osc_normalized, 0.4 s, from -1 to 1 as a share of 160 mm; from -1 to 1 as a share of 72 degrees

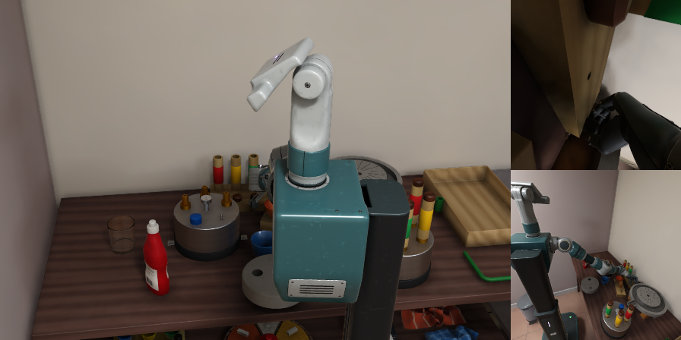R -29 -791 870, -90 3 -44, -1 -100 -3, 21, tips 15 28 124, 24 64 125, 6 64 125, -10 40 60, -21 39 54. Base. Camera 128 1001 2010, 1 -86 -51, -100 -2 1

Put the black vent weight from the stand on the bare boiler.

[0.069, -0.002, 0.039, 0.000, 0.000, 0.000, 0.87, 0.000, 0.000, 0.000, 0.000, 0.000, 0.000, 0.000, 0.000, 0.000, 0.000, 0.005, -0.008, -0.002, 0.006, -0.007, 0.000, 0.000, 0.000]
